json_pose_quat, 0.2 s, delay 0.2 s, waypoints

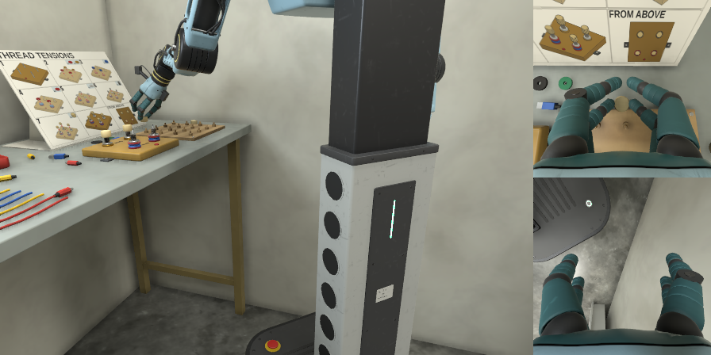R 134 -261 528, 22 -1 -98, 88 -42 20, 112, tips 19 -66 131, 19 66 131, -19 66 131, -19 -66 131. L 630 370 908, 45 46 -77, 72 -70 0, 5, tips 18 13 129, 19 -8 128, -19 -18 131, -19 18 131. Base. Camera -653 503 1076, 86 -40 -31, -42 -91 -1
{"right": {"position": [0.134, -0.261, 0.528], "rotation": [0.064, 0.839, 0.533, 0.089], "gripper": 0.112, "thumb": [0.019, -0.066, 0.131], "index": [0.019, 0.066, 0.131], "middle": [-0.019, 0.066, 0.131], "ring": [-0.019, -0.066, 0.131]}, "left": {"position": [0.630, 0.370, 0.908], "rotation": [0.132, -0.866, -0.365, -0.316], "gripper": 0.005, "thumb": [0.018, 0.013, 0.129], "index": [0.019, -0.008, 0.128], "middle": [-0.019, -0.018, 0.131], "ring": [-0.019, 0.018, 0.131]}, "base": [0.000, 0.000, 0.000]}

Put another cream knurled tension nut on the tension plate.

{"right": {"position": [0.134, -0.260, 0.528], "rotation": [0.059, 0.839, 0.533, 0.093]}, "left": {"position": [0.530, 0.394, 0.958], "rotation": [0.104, -0.892, -0.295, -0.326], "thumb": [0.018, 0.014, 0.129], "middle": [-0.019, -0.009, 0.128], "ring": [-0.019, 0.009, 0.128]}, "base": [0.000, 0.000, 0.001]}
